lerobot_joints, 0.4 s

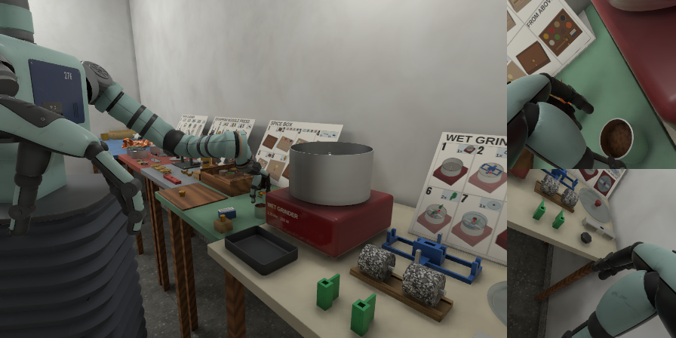R joints 30 140 -57 138 84 -13 45, 310 -429 261, 0 0 -100, 100 0 0, 81, tips 13 -10 103, 18 89 104, 3 90 105. L joints 48 20 -43 81 50 -124 133, 546 140 69, 0 0 -100, -70 -71 0, 40, tips 13 -4 105, 13 -75 105, 6 -37 62. Torso joints 301. Base. Camera 445 -671 364, 10 97 -24, 99 -10 -2
{"right_j1.pos": 30.3, "right_j2.pos": 140.2, "right_j3.pos": -57.4, "right_j4.pos": 138.1, "right_j5.pos": 83.9, "right_j6.pos": -13.2, "right_j7.pos": 45.1, "right_grip.pos": 100, "right_thumb_x.pos": 12.6, "right_thumb_y.pos": -10.3, "right_thumb_z.pos": 103.3, "right_index_x.pos": 17.8, "right_index_y.pos": 89.0, "right_index_z.pos": 104.3, "right_middle_x.pos": 3.4, "right_middle_y.pos": 89.6, "right_middle_z.pos": 105.3, "left_j1.pos": 47.5, "left_j2.pos": 19.8, "left_j3.pos": -43.5, "left_j4.pos": 81.1, "left_j5.pos": 50.1, "left_j6.pos": -124.0, "left_j7.pos": 132.7, "left_grip.pos": 49, "left_thumb_x.pos": 12.5, "left_thumb_y.pos": -3.6, "left_thumb_z.pos": 104.5, "left_index_x.pos": 12.6, "left_index_y.pos": -75.1, "left_index_z.pos": 105.4, "left_middle_x.pos": 5.6, "left_middle_y.pos": -36.8, "left_middle_z.pos": 62.1, "t1.pos": 300.9, "forward.pos": 0.0, "left.pos": 0.0, "turn_left.pos": 0.0}

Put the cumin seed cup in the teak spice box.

{"right_j1.pos": 30.3, "right_j2.pos": 140.1, "right_j3.pos": -57.4, "right_j4.pos": 138.1, "right_j5.pos": 83.9, "right_j6.pos": -13.2, "right_j7.pos": 45.1, "right_grip.pos": 100, "right_thumb_x.pos": 12.6, "right_thumb_y.pos": -10.3, "right_thumb_z.pos": 103.3, "right_index_x.pos": 17.8, "right_index_y.pos": 89.0, "right_index_z.pos": 104.3, "right_middle_x.pos": 3.4, "right_middle_y.pos": 89.6, "right_middle_z.pos": 105.3, "left_j1.pos": 47.0, "left_j2.pos": 19.7, "left_j3.pos": -45.9, "left_j4.pos": 77.6, "left_j5.pos": 46.8, "left_j6.pos": -117.7, "left_j7.pos": 131.2, "left_grip.pos": 44, "left_thumb_x.pos": 12.5, "left_thumb_y.pos": -6.6, "left_thumb_z.pos": 104.5, "left_index_x.pos": 12.6, "left_index_y.pos": -73.1, "left_index_z.pos": 105.4, "left_middle_x.pos": 5.6, "left_middle_y.pos": -36.9, "left_middle_z.pos": 61.7, "t1.pos": 300.9, "forward.pos": 0.0, "left.pos": 0.0, "turn_left.pos": 0.0}
